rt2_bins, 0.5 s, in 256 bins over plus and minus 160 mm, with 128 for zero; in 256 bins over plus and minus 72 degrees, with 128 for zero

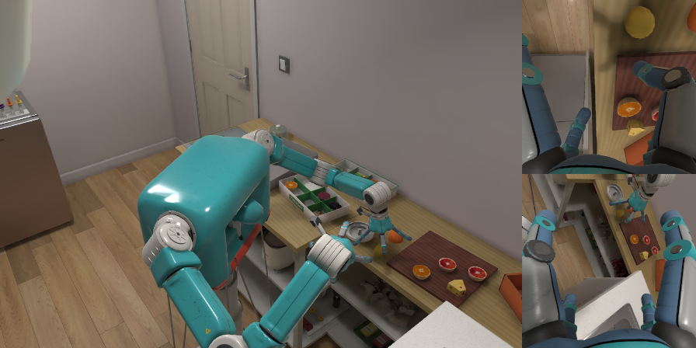R 426 -96 410, -5 77 -64, 100 3 -4, 126, tips 0 -73 123, 72 0 123, 0 72 123, -72 0 123. L 494 316 118, 19 5 -98, -30 96 -1, 70, tips 0 42 123, 96 0 109, 0 -41 123, -93 0 112. Base. Camera 581 -916 1172, -34 77 -54, 92 39 -3

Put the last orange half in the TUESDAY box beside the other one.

0 128 128 129 128 128 128 0 128 128 128 128 128 128 128 128 128 128 128 128 127 129 128 128 128 128 113 128 128 128 128 128 128 128 128 128 128 128 128 167 128 128
